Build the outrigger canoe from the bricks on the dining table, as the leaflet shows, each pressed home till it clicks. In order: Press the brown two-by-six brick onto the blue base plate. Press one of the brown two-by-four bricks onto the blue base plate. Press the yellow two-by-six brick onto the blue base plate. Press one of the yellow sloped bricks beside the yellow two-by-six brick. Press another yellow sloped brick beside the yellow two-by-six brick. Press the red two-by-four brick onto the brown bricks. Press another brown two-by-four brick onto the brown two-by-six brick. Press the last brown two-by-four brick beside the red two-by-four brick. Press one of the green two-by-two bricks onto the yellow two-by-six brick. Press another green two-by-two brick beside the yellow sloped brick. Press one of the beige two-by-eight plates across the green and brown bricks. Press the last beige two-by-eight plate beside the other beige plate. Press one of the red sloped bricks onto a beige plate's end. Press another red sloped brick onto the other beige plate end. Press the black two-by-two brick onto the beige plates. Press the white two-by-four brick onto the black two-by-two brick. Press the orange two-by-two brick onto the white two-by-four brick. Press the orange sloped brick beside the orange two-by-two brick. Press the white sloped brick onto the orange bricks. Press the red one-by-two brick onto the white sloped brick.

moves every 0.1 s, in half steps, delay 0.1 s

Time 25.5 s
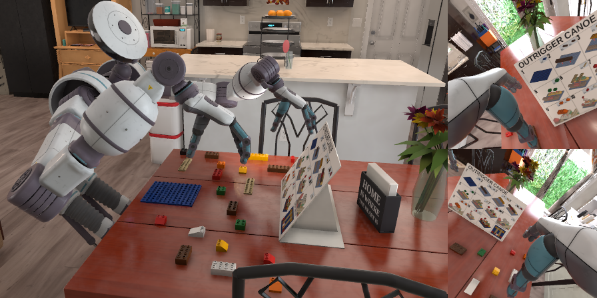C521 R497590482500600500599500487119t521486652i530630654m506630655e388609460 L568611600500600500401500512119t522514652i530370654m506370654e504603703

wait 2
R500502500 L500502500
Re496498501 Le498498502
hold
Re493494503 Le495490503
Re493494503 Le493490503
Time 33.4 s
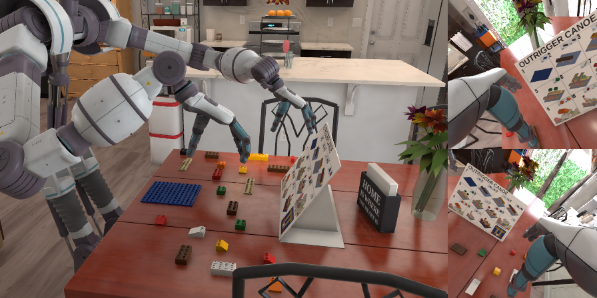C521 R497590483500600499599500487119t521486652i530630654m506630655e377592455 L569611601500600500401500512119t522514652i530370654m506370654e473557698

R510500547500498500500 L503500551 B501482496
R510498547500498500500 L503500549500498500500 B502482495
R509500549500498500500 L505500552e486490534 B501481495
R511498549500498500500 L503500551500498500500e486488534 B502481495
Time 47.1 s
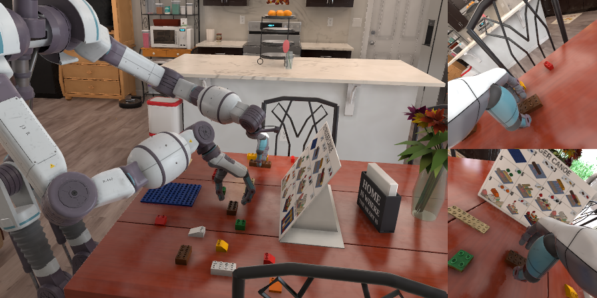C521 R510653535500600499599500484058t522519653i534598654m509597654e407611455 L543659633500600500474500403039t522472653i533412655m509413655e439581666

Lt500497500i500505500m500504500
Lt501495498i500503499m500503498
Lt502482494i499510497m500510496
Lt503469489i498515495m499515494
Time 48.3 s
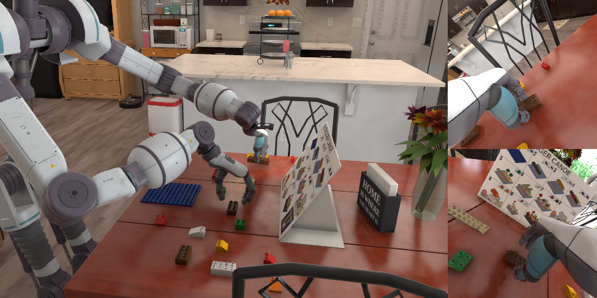C521 R510653535500600499599500484058t522519653i534598654m509597654e407611455 L539653630501600500460501408026t521465652i534419654m509419654e437578670

L433478453498572500500t502477494e452444572
L430490450498576502500t502478494m500511496e451446564
L432496451498576502500t502479494i499511497e452442560
L432498451498576502500t502480494i499510497m500510496
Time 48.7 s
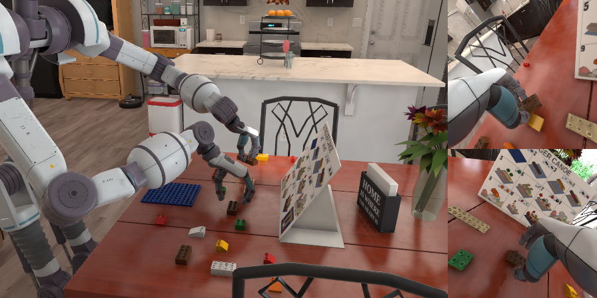C521 R510653535500600499599500484058t522519653i534598654m509597654e407611455 L526650621500600501421501439026t521466653i534419654m509420654e428568684

L430502448498576500500t502482495i499509497m499509497
L430502448496576501500
L432500451496576501500
L432500451496578501500t502480494i498510497m499510496
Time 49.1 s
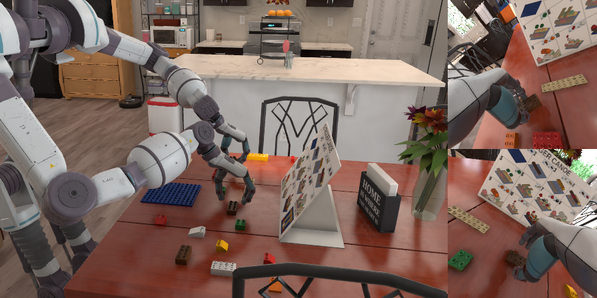C521 R510653535500600499599500484058t522519653i534598654m509597654e407611455 L512650611500600501401500487026t521466653i534419654m509419654e420557693

L432500451496578501500
L432500451496576501500t502478494i498511497m500511496
L432500451496576501500t502477493i499512497
L434502451498574502500t502476493m500512496
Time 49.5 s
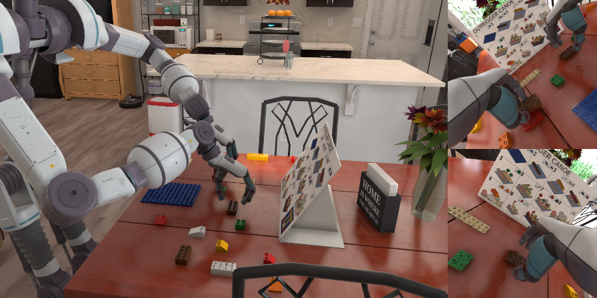C521 R510653535500600499599500484058t522519653i534598654m509597654e407611455 L498650601500600500408500540026t521466653i533419654m509420654e415548698

L438500452498572502500
L439498454498570502500t502477493
L443498457497568504500t502478494i498511497m499511496
L443500457497566504500t502479494
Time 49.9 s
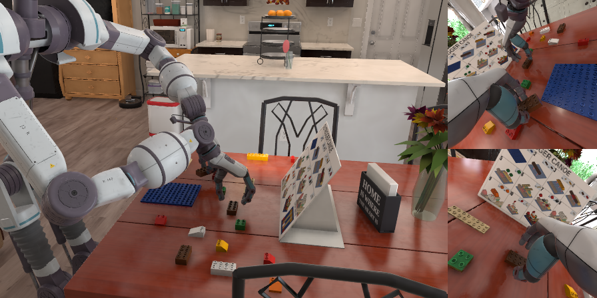C521 R510653535500600499599500484058t522519653i534598654m509597654e407611455 L485650592501600501439500579026t521466653i534419654m509420655e415544699

L443500455497566504500
L441500454498568502500t502480495i499510497m499510496e527510485
L442504453498568502500
L442512453500568502500
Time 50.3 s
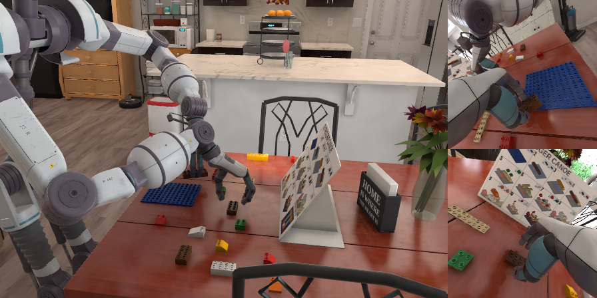C521 R510653535500600499599500484058t522519653i534598654m509597654e407611455 L473650583500600500481500598026t521466653i533419654m509420654e419545697

L450520462499556504500
L464528473499540504500t502480494
L482526487500520502500
L493518495500508502500
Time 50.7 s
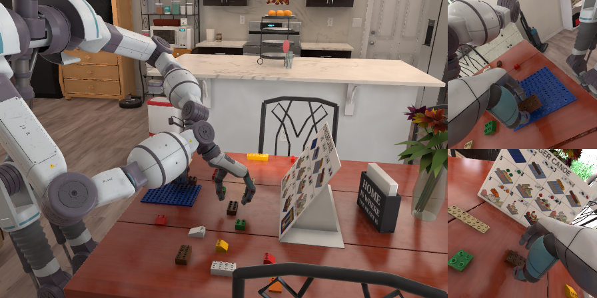C521 R510653535500600499599500484058t522519653i534598654m509597654e407611455 L464654576499600500516500599026t521466653i534419654m509420654e425551692

hold
hold
hold
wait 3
R496516497t500504500i500497500m500497500 L502506502500500498500
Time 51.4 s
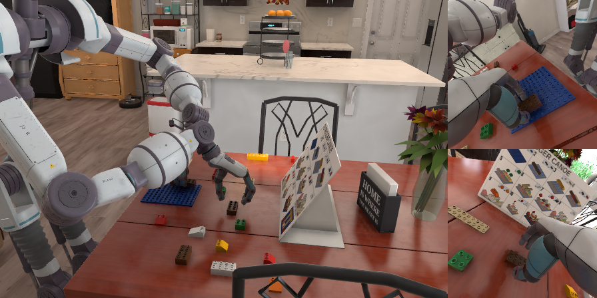C521 R510653535500600499599500484058t522519653i534598654m509597654e407611455 L463655576499600500517501599026t521466653i534419654m509420654e426553691

R494530497500500498500t500507500i500493500m500493500 L501508504501502496500
R494536497t500510500i500490500m500490500 L500510502
R498526500t500511500i500489500m500489500 L502506498500500498500
R500516500t500510500i500489500m500489500 L503508496
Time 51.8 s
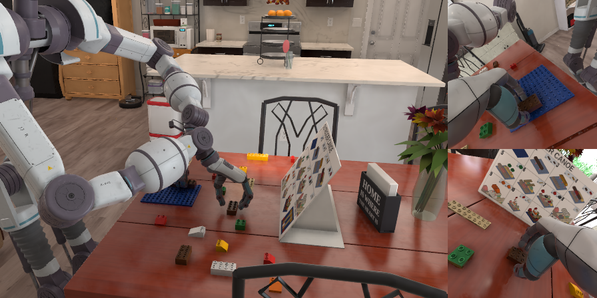C521 R510658535500600499599500484042t522526653i534589654m509589655e405613455 L464657576500600500518500598026t521466653i534419654m509420654e425554691

Rt500509500i500489500m500493500 L503508496
Rt500508500i500495500m500495500 L502506498
Rt500504499i499498499m500497499 L502506498t502478494i499510497
Rt502518495i498492497m500491496 Li499511497m500510496
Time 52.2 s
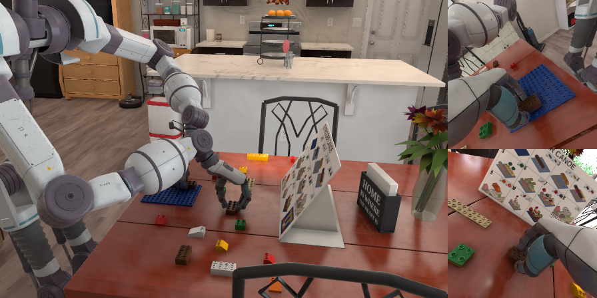C521 R509660535501600499599499484028t521533654i534581655m509581655e404613456 L464657576501600500517500598026t521466653i534420654m509420654e426554691

Rt503530489i498485495m499484493 L500502500t502477493m500511496
Rt504534487i498483495m499483493
Rt504535487i498481494m499481492
hold
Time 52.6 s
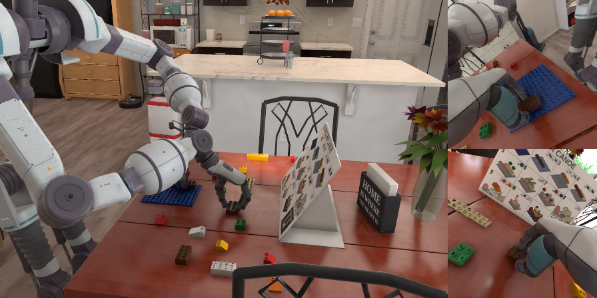C521 R509660535500600500599499484025t522535653i533581654m509580654e404613456 L464657576501600500517500598026t521466653i534420654m509420654e426554691

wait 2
L500500500t501489497i499505498m499505498
Lt500499500i500501500m500501500
Lt500501500i500499500m500499500
L500496500
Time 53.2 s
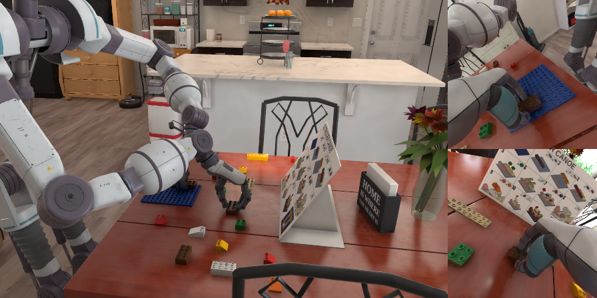C521 R509660535500600500599499484025t522535653i534580654m509580654e404613456 L464657576501600500517500598028t521468653i534419654m509419654e426554691

L500480500500498500500t500500499i500499500m500499500
L500464502500492500500t500501500i500499500m500499500
L497460507500478500500t500504500i500495500m500495500
L492470513500462500500t500508500i500491500m500490500
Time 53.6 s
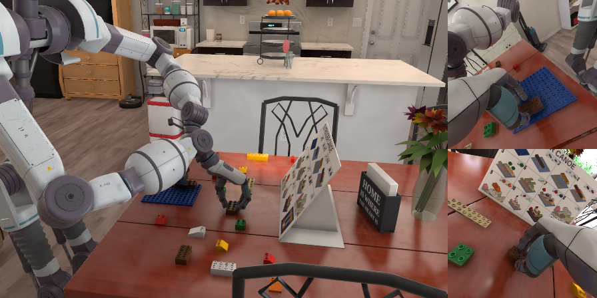C521 R510660535500600500599499484025t522535653i534580654m509580654e404613456 L464654576501600500515500599031t521469653i534418654m509418654e425552692

L487484518500452500500t500506500m500492500
L487492518500448500500
L487498518498446500500
L487500516498446500500
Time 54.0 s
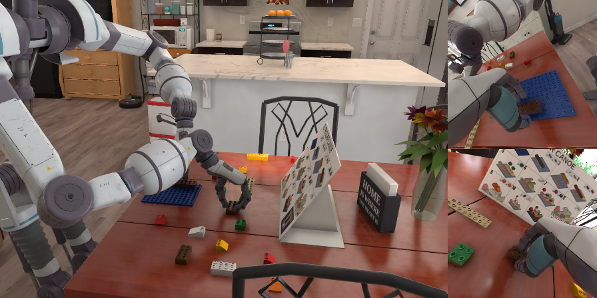C521 R509660535501600500599499484025t522535653i534580654m509580654e404613456 L462649580500600501480499598046t521475653i534409654m509409654e419546697

L487504516500448500500
L489510514500454500500
L492516511498466498500
L497524507498478498500
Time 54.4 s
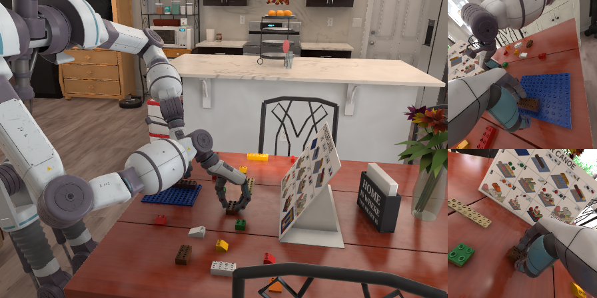C521 R509660535501600500599499484025t522535653i534580654m509580654e404613456 L459651583499600500448500585047t521476653i534409654m509409654e413544701

L497528504
L499534504496498501500
L498546510491500502500
L497550507502500502500i500498501
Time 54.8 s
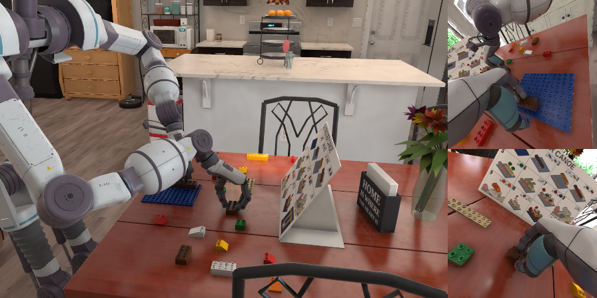C521 R509660535501600500599499484025t522535653i534580654m509580654e404613456 L459653583501600497443503582045t521476653i534410654m509411653e411545701

L496540497522500502500m500496503
L497526495526500503500i500497502
L497512506511500506500i500495503m500494503
L498498512501500506500i501493503m500493503
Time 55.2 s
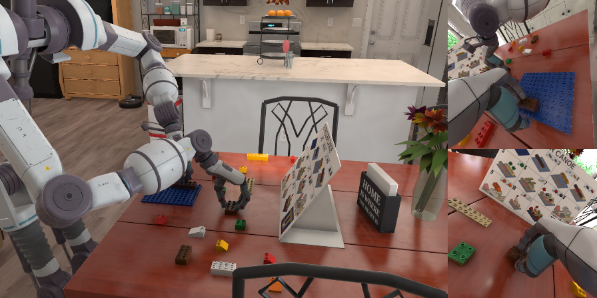C521 R509660535500600500599500484025t522534653i534580654m509580654e404613456 L459654582503600501443501582043t521476653i533413653m509412654e412548700

L500484510
L513474498i501496501m500497501
L527470489i500501499m500501499
L529478485i500502499m500503499
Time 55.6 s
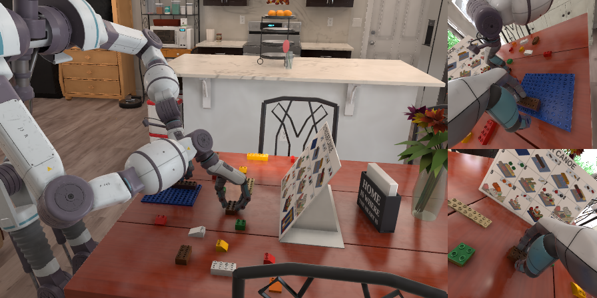C521 R509660535500600499599500484025t522534653i534580654m509580654e404613456 L460650583501600500442501582050t521476653i534406656m509405656e411545701

L522486490i500503499m500503499
L513494494
L504498499
hold
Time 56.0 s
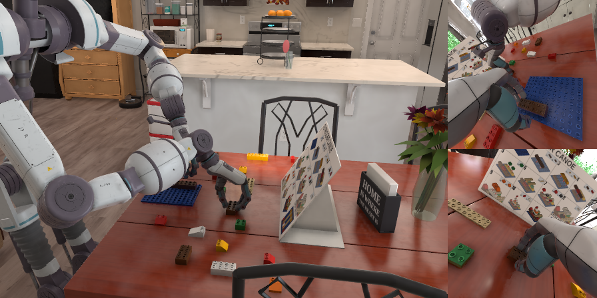C521 R510660535501600499599499484025t522534653i534580654m509580654e404613456 L465648581500600501443500582047t521476653i534409655m509408655e413545700

hold
R500502500
hold
hold
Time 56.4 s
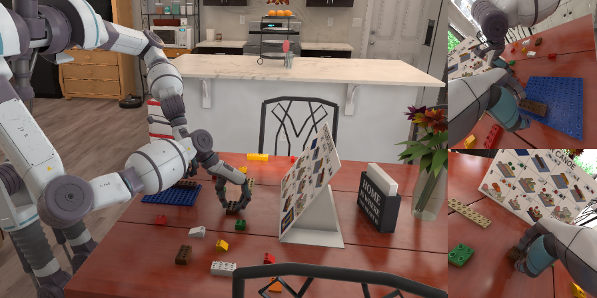C521 R510660535501600499599499484025t522534653i534580654m509580654e404613456 L464647581500600501443500582047t521476653i534409655m509408655e413546700

hold
L498504500
hold
L500502500
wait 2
R486478510500490500500 L508486510498492500500t500502501i500497500m500498500
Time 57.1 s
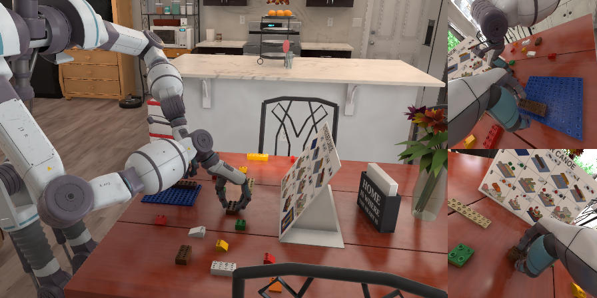C521 R510660535501600499599499484025t522534653i534580654m509580654e404613456 L464648581500600501443500582047t521476653i534409655m509408655e413546700

R470456521500480500500e505486474 L522474522498480500500t500506501i500494500m500494500
R442444538500460500500 L543472543500460500500
R417452554500444502500 L560484560502444500500
R400466565500432502500 L574494573500434500500
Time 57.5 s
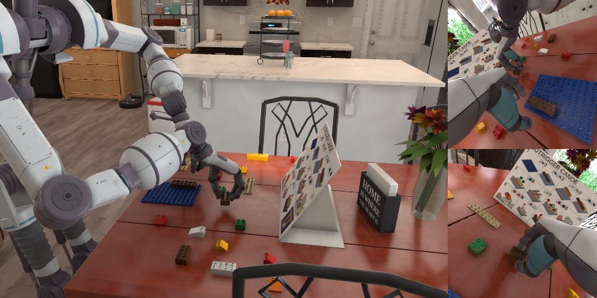C521 R501652540501600499600499503025t522534653i534580654m509580654e404611451 L470643587500600500428500569057t521481654i534403655m509403655e412542701

R395476570502428502500e499480453 L581498578500428500500
R391490571502426502500e504476458 L585500581500426500500
R391494571502424502500e510474467 L585502581502424498500
R391498571502424502500e516474479 L585500579502424498500
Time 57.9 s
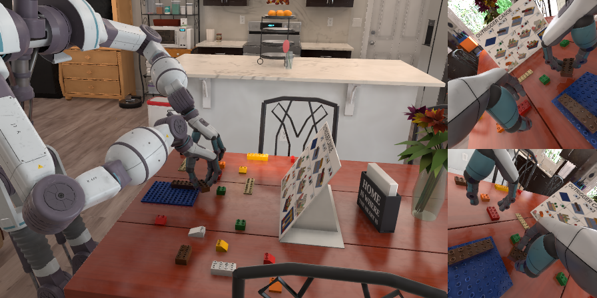C521 R480648555501600498586500550025t522534653i534580654m509580654e403608442 L486643602499600499404499527058t521481654i534403655m509402655e410540702

R389500569502424502500m499483493e525472486 L585500579502424498500
R389500569502424502500 L585500579502426498500
R391500569501426504500 L583502581504426499500
R403502563501432504500 L583502579504426501500
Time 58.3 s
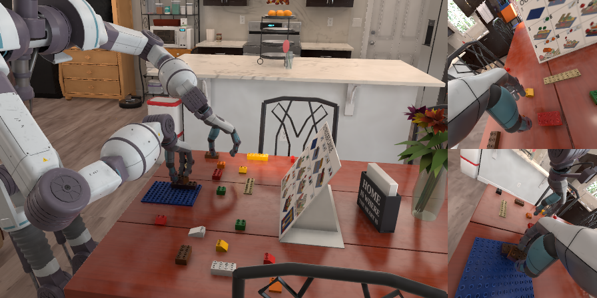C521 R461648567502600498555500584025t522535653i534580654m509580654e408602439 L501643616500600499402499481058t521481654i534403655m509402655e413545700

R417506554502442502500 L585502579504424501500
R444512536502460502500 L585502579502424500500
R470522519502478502500 L585502579502426498500
R488532508 L585506579504426499500
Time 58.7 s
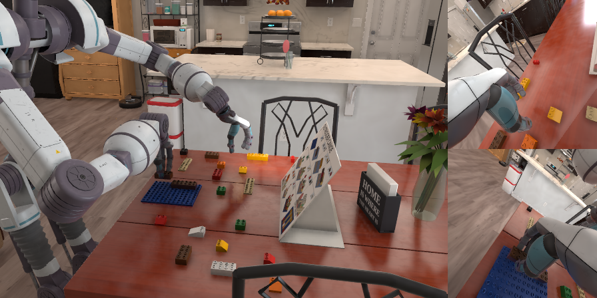C521 R444649578502600499517501599025t522535653i534580654m509580654e414599443 L521643634500600498429498429058t521481654i534403655m509402655e419556694

R495536503 L583514577504426501500e558560438
R500528500500500502500 L575526569504432501500
R502514500 L564532559504444501500
L542542538504462501500
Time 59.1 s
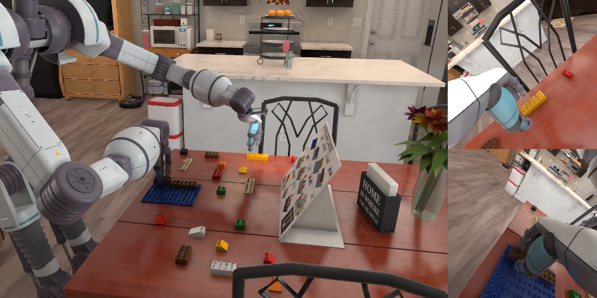C521 R443655579501600499515501599025t522535653i534580654m509580654e413601444 L536646649500600499471499404058t521481654i534403655m509402655e429567683

L523542520502480498500
L507530505502492498500
R498500500 L502514500
hold
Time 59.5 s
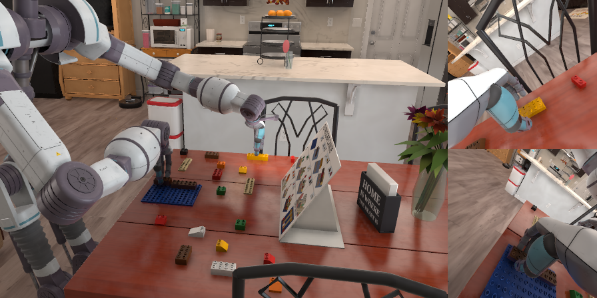C521 R443656579501600499515501599025t522535653i534580654m509580654e413601445 L541653653500600499484499401058t521481654i534403655m509402655e434574675

hold
hold
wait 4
R507504497500498502500 L502516500t500494500i500504500m500504500
R511506496 L502530500t500490500i500507500m500508500
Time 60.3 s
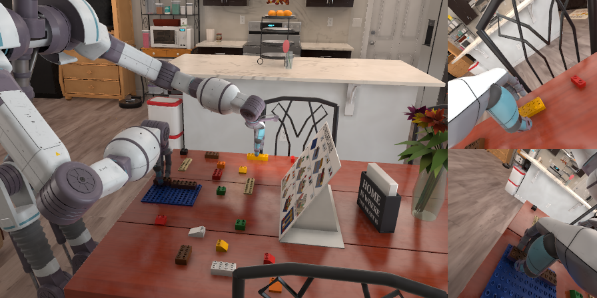C521 R443656579501600499515501599025t522535653i534580654m509580654e413601445 L541653653500600500484500401058t521481654i534403655m509402655e435574675

R511508498 L502536500t500488500i500510500m500511500
R504508503 L502526500t500488500i500511500m500511500
R501508504 L500514500t500495500i500511500m500506500
R499508504 L498506500t500496500i500505500m500506500
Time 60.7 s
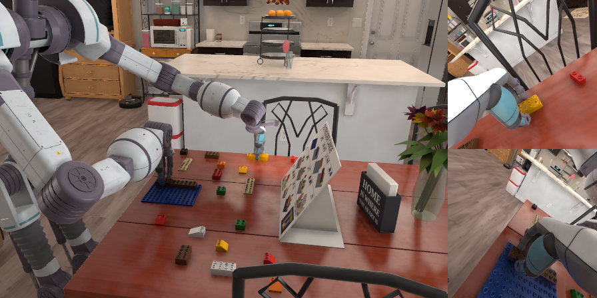C521 R445657578500600499514501599025t522535653i534580654m509580654e413601445 L541658653500600500484500401039t521471654i534411655m509412655e435577673

R500512502500500502500 Lt500500499i500501499m500501499
R500520502498500502500 Lt501485496i499505498m500507497
R500524502491500502500 Lt503473491i498512496m500511495
R498528502 Lt504466488i498516496m499516494
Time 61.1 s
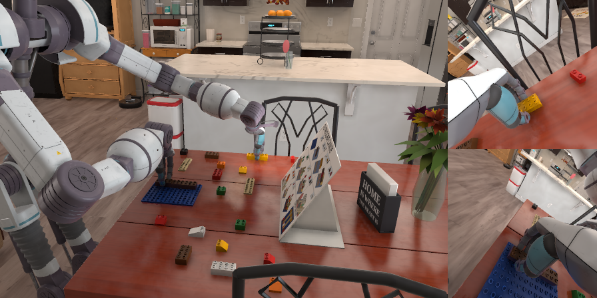C521 R445658579499600498514502599025t522534653i534580654m509579654e414601446 L541659653500600500484500401028t521466653i534418654m509417654e435577672

R499526496504500499500 Lt504466488i498517495m499516494
R498522491519500497500 Li498518494m499517493
R498512491510500500500 Lt504467488i498517495m499516494
R498506498496500501500 Lt503470489i498516495m499515494
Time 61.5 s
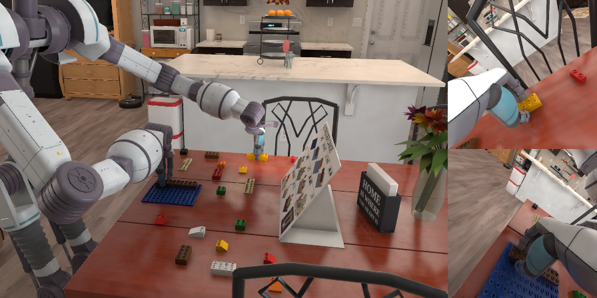C521 R445659579500600501514499599025t522533653i534579654m509579654e412602445 L541660653500600500484500401025t522464653i534418654m509418654e435577672

R500504502 Lt503472490i498514496m499513495
Lt502475492i498513497m499512496
Lt502476493i499512497
Lt502477493m499511496
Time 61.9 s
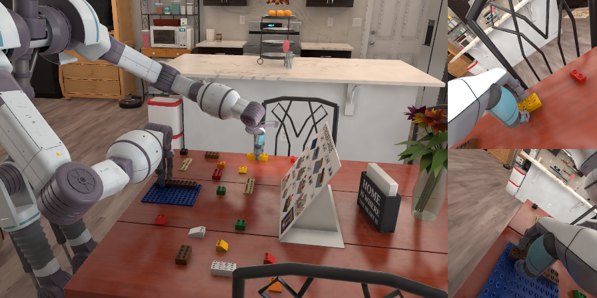C521 R444659579499600499514501599025t522534653i534580654m509579654e413601445 L541660654500600500484500401026t521464653i533418654m509418654e435577673

Lt502479494i499512497m500511496
Lt502480494i498511497m500510496
Rt502528491i498487496m499487495 Lt502481495i498510497
R500502500t501510498i499495499m500495499 Lt502482495m499509497
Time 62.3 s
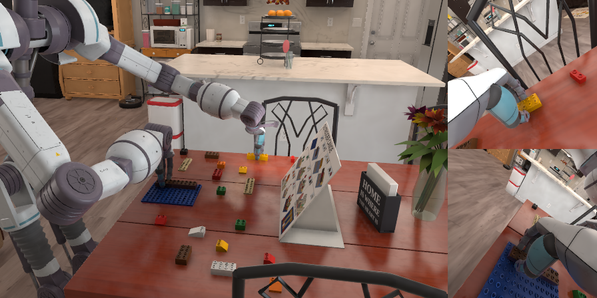C521 R444659579499600500514500599025t522534653i534580654m509579654e413601445 L541660653500600500484500401026t521464653i533418655m509418654e435577672

Rt500499500i500501500m500501500
Lt502481494
R500502498i500501500
R500498500t500500499i500501500m500501500 Lt502479494m500510497
R500492498t500498500i500503500m500503500 Lt502477493i499512497m500511496
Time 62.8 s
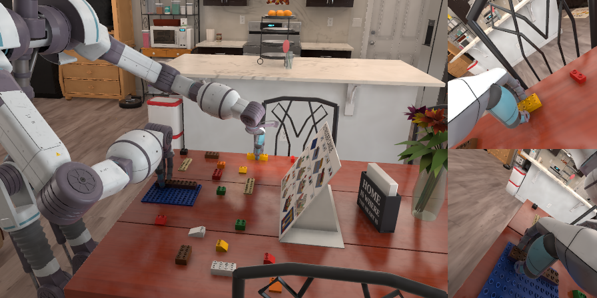C521 R444659579499600499514501599029t522532653i534582654m510581654e413601445 L541660653500600500484500401026t521465653i533418654m509418654e435577672

R503476493t500494500i500507500m500508500e514484492 Lt502475492i499513496m500512495
R509460485t500491500i500510500m500510500e517474485
R517460473t500490500i500511500m500511500 Lt502476493i499512497m499511496
R521472463t500492500i500509500m499509500
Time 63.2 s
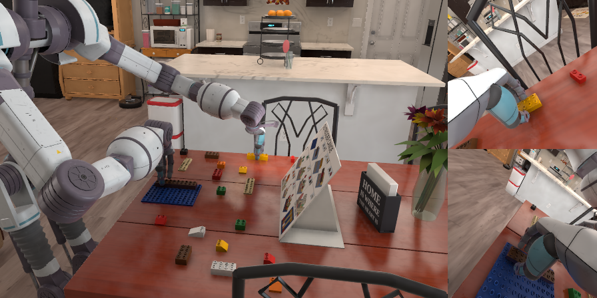C521 R445655578499600499514501599038t522528653i534586654m510586654e415599443 L541660653500600500484500401026t521465653i534419654m509418654e435577673

R516488470
hold
Rm500501500 Lt502478493
hold
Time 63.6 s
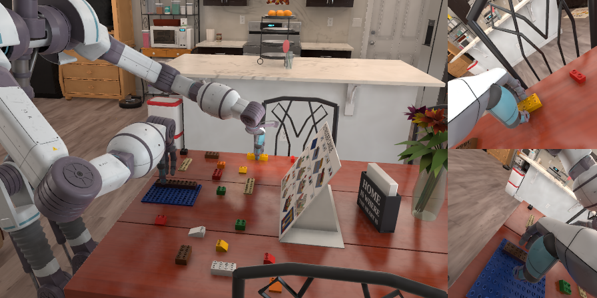C521 R448650572499600500514500599057t522519653i534597654m509597654e415595439 L541660653500600500484500401026t521465653i534419655m509418654e435577672

Lt502479494i498510497m500510496
Rt499499501i499502501m500499500
Rt499493502i497510502m499488496
Rt500481501i494520501m498469476
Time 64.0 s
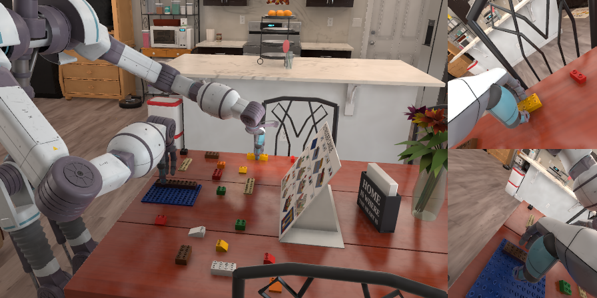C521 R448650572499600499514501599059t522518653i534598655m509597654e415595439 L541660653500600500484500401026t521465653i533418655m509418654e435577672

Rt500475499i491526498m499461453
Rt501476497m501472448
Ri494512497m502488465
Rm501499486
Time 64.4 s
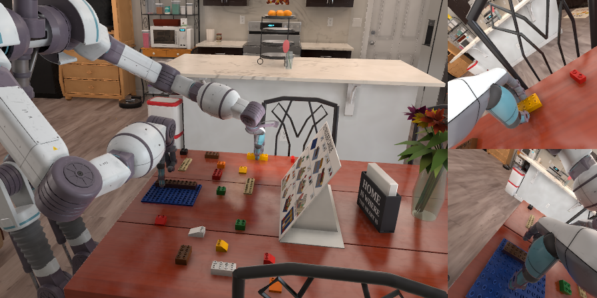C521 R448650572499600499514501599076t521494653i525624654m508557609e415595439 L541660653500600500484500401026t521465653i533418654m509418654e435577672

Rm500500495
hold
Rm500499498
hold
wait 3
